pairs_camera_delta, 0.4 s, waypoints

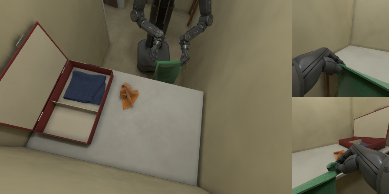R 74 -286 1141, 19 94 30, -80 32 -51, 1, tips 12 32 105, 19 44 106, 4 46 107, -10 38 102, -23 40 92. L 273 -264 1154, -53 78 34, -64 -63 45, 0, tips 10 -36 105, 19 -44 106, 2 -44 106, -10 -38 102, -23 -40 92. Base. Camera 1097, 10 -35 -93

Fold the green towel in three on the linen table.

R: position x=+10 y=-2 z=+2 rotation rx=+0.0 ry=+0.0 rz=+0.0 grip=-1 thumb thumb_x=+5 thumb_y=+36 thumb_z=-21 index index_x=-4 index_y=-24 index_z=-13 middle middle_x=+0 middle_y=-13 middle_z=-7 ring ring_x=+0 ring_y=+0 ring_z=+0 little little_x=+0 little_y=+0 little_z=+0 | L: position x=+11 y=+8 z=-2 thumb thumb_x=+8 thumb_y=-38 thumb_z=-23 index index_x=-3 index_y=+22 index_z=-11 middle middle_x=+2 middle_y=+12 middle_z=-7 ring ring_x=+0 ring_y=+0 ring_z=+0 little little_x=+0 little_y=+0 little_z=+0 | base forward=+0 left=+0 turn_left=+0.0
